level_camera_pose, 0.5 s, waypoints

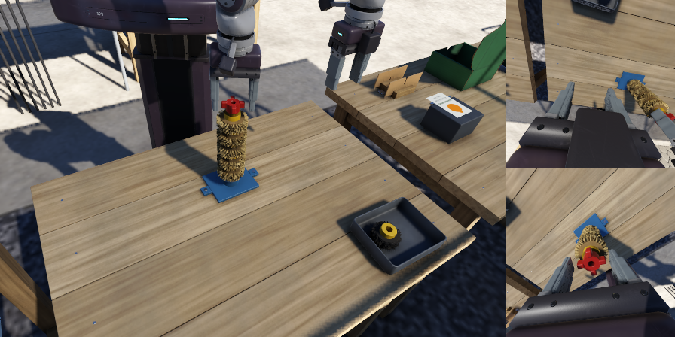R -13 402 591, 0 100 0, -100 0 -7, 66. L 224 359 644, 1 100 0, -86 0 -52, 60. Base. Camera 1414, 5 71 70, 100 -7 0
R497601398500600500400500493066 L556590411501600500414500448060 B500500500

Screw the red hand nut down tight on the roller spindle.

R497601398500600500401500490040
